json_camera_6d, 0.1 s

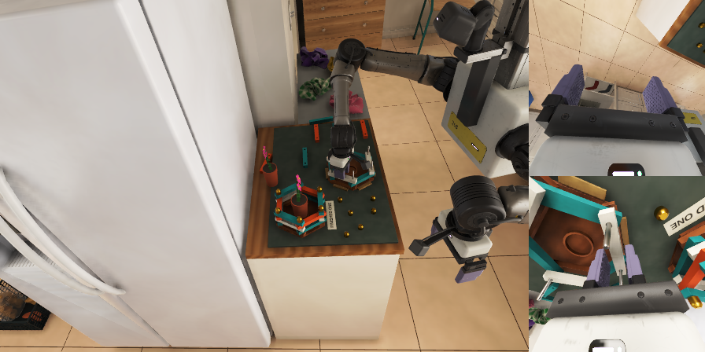R 291 -15 1289, 15 69 71, -55 66 -52, 27. L 397 166 722, 15 68 71, -15 -70 70, 94. Base. Camera 1036, -15 -68 -71
{"right": {"position": [0.291, -0.015, 1.289], "rotation": [0.823, 0.309, -0.477, -0.547, 0.657, -0.518], "gripper": 0.027}, "left": {"position": [0.397, 0.166, 0.722], "rotation": [-0.977, 0.212, 0.006, -0.147, -0.698, 0.701], "gripper": 0.094}, "base": [0.000, 0.000, 0.000]}

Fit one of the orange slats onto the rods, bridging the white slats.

{"right": {"position": [0.263, -0.045, 1.276], "rotation": [0.761, 0.375, -0.530, -0.633, 0.608, -0.479], "gripper": 0.027}, "left": {"position": [0.397, 0.166, 0.722], "rotation": [-0.977, 0.212, 0.006, -0.147, -0.698, 0.701], "gripper": 0.094}, "base": [0.000, 0.000, 0.000]}
